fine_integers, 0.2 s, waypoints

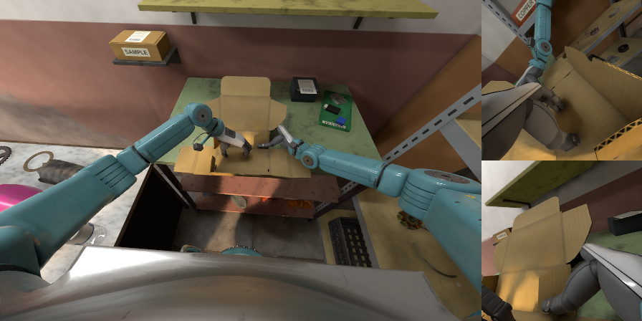R 592 -49 831, 12 89 -43, 99 -7 14, 70, tips 16 4 124, 21 89 125, 4 89 125. L 501 52 817, 1 -1 -100, -9 100 -1, 57, tips 17 -11 124, 21 -83 125, 5 -84 125. Base. Head 4 57. Camera 139 5 1339, 54 4 -84, 7 -100 0
59190,-4945,83117,-15605,-15873,-11253,7023,1556,362,12414,2123,8884,12511,394,8886,12513,50138,5189,81714,-1382,31270,-89,5696,1664,-1129,12415,2108,-8271,12528,467,-8380,12524,0,0,0,699,9985

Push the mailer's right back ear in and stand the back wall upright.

58717,-5069,83047,-15787,-15336,-11280,6890,1298,536,12415,2118,8892,12507,394,8960,12515,49787,5604,79931,-1303,31382,16,6216,1264,-729,12415,2149,-8407,12545,516,-8486,12614,6,-7,0,697,9985
